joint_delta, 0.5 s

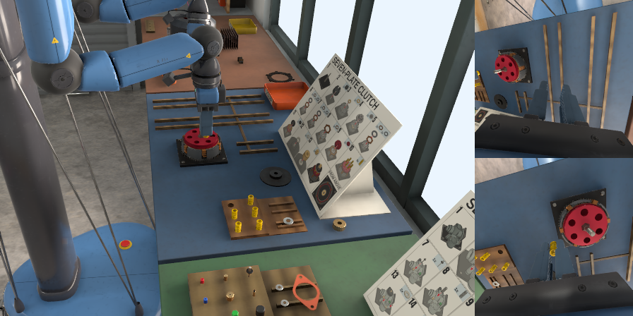R joints -21 -8 107 -1 -99 20, 364 -107 119, 0 -1 -100, -3 100 -1, 12. L joints 7 -10 114 20 -110 -13, 354 175 163, -7 -34 -94, 19 92 -34, 24. Torso joints 832. Base. Camera 295 -1065 697, 13 81 -57, 99 -13 4

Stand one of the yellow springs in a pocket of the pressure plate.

R342537476505487659488 L500500500500500501500 B500500500
